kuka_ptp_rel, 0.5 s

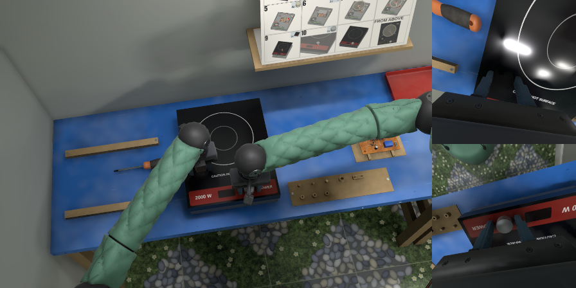R joints 71 17 -94 106 -111 86 -82, 608 137 87, 1 0 -100, 13 99 0, 46. L joints 44 47 -54 108 61 -98 49, 716 266 87, 0 0 -100, 0 -100 0, 46. Torso joints 769. Base. Camera 105 317 1415, 46 -8 -89, -26 -96 -5

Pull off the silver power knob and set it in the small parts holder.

R: PTP_REL {A1 0.17, A2 -0.10, A3 0.18, A4 -0.19, A5 0.40, A6 0.19, A7 -0.17}
R: GRIP(7.1)
L: PTP_REL {A1 0.02, A2 -0.03, A3 0.00, A4 -0.09, A5 0.02, A6 0.00, A7 -0.06}
L: GRIP(45.7)
